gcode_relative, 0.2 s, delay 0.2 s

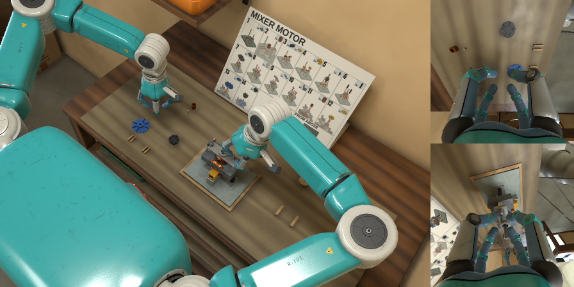R 413 -100 181, -1 26 -97, -53 82 22, 25, tips 0 -19 124, 19 0 123, 0 19 123, -19 0 123. L 423 199 120, 1 3 -100, -72 -70 -3, 29, tips 0 21 123, 21 0 123, 0 -21 124, -21 0 123. Base. Camera -55 -352 1034, 45 31 -84, 64 -77 6

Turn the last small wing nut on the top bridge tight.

T1 G91 G1 X-0.3 Y0.3 Z-0.2 A-1.3 B-6.2 C23.8 S24.9
T2 G91 G1 X0.0 Y0.0 Z0.0 A0.0 B0.0 C0.0 S28.6
